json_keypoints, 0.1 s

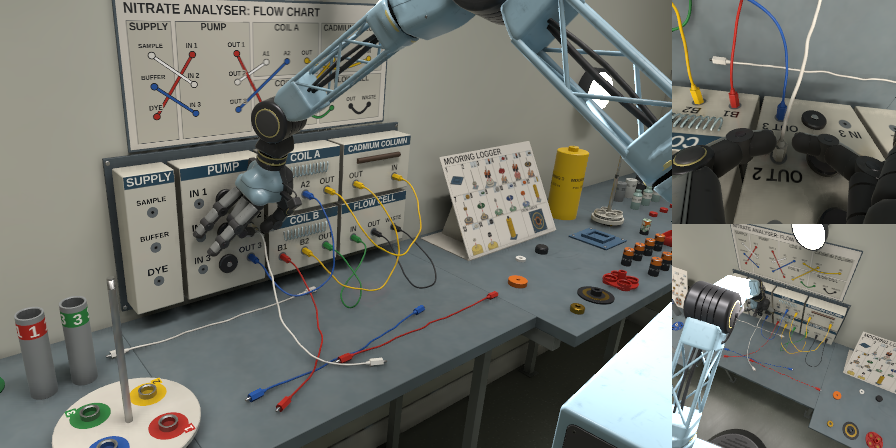R 931 53 189, 31 -1 -95, 4 100 0, 16, tips 0 -20 158, 30 124 158, 0 19 160, -30 124 157. Base. Camera 13 701 652, 67 -65 -37, -68 -73 3
{"arm": {"points": [893.7, 54.0, 302.7, 930.1, 34.9, 188.6, 931.3, 70.5, 188.6], "thumb": [0.0, -20.4, 158.0], "index": [30.3, 124.1, 157.5], "middle": [0.0, 18.6, 159.9], "ring": [-30.3, 123.8, 157.2]}, "base": [0.0, 0.0, 0.000]}

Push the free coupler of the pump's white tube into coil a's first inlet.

{"arm": {"points": [893.6, 54.0, 302.7, 930.0, 34.7, 188.6, 931.3, 70.4, 188.5], "thumb": [0.0, -21.5, 158.2], "index": [30.3, 124.9, 157.3], "middle": [0.0, 18.2, 160.2]}, "base": [0.2, 0.0, 0.000]}
